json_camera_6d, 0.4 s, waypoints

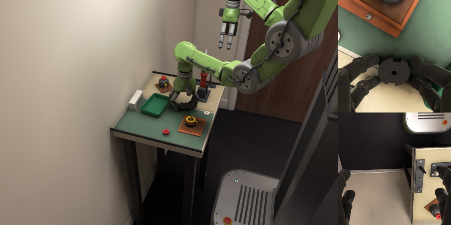R 270 -337 1270, 1 77 64, -34 60 -72, 126, tips 18 -74 147, 18 74 147, -18 74 147, -18 -74 147. L 64 -31 1200, 0 77 64, -99 10 -11, 46, tips 19 31 147, 18 -31 147, -18 -31 147, -18 31 146. Base. Camera 761, 0 -77 -64
{"right": {"position": [0.270, -0.337, 1.270], "rotation": [0.939, 0.216, -0.267, -0.343, 0.603, -0.721], "gripper": 0.126, "thumb": [0.018, -0.074, 0.147], "index": [0.018, 0.074, 0.147], "middle": [-0.018, 0.074, 0.147], "ring": [-0.018, -0.074, 0.147]}, "left": {"position": [0.064, -0.031, 1.200], "rotation": [0.151, 0.629, -0.763, -0.989, 0.098, -0.114], "gripper": 0.046, "thumb": [0.019, 0.031, 0.147], "index": [0.018, -0.031, 0.147], "middle": [-0.018, -0.031, 0.147], "ring": [-0.018, 0.031, 0.146]}, "base": [0.000, 0.000, 0.000]}

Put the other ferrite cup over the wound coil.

{"right": {"position": [0.270, -0.337, 1.270], "rotation": [0.939, 0.215, -0.267, -0.343, 0.602, -0.721], "gripper": 0.126, "thumb": [0.018, -0.074, 0.147], "index": [0.018, 0.074, 0.147], "middle": [-0.018, 0.074, 0.147], "ring": [-0.018, -0.074, 0.147]}, "left": {"position": [0.064, -0.030, 1.200], "rotation": [0.151, 0.629, -0.763, -0.989, 0.098, -0.114], "gripper": 0.037, "thumb": [0.019, 0.026, 0.147], "index": [0.018, -0.027, 0.146], "middle": [-0.018, -0.026, 0.147], "ring": [-0.018, 0.026, 0.146]}, "base": [0.000, 0.000, 0.000]}
